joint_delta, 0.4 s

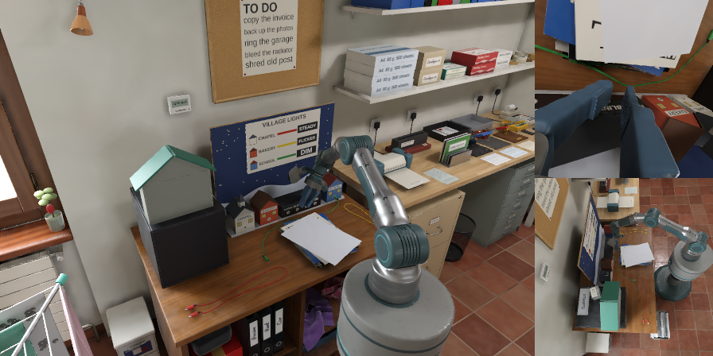R joints 7 64 64 30 64 -34, 709 30 89, -9 47 -88, -17 86 47, 18. Torso joints 191. Base. Camera -659 641 1106, 82 -26 -50, -31 -95 -1

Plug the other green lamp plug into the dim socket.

R493504491489518477522 B500500500
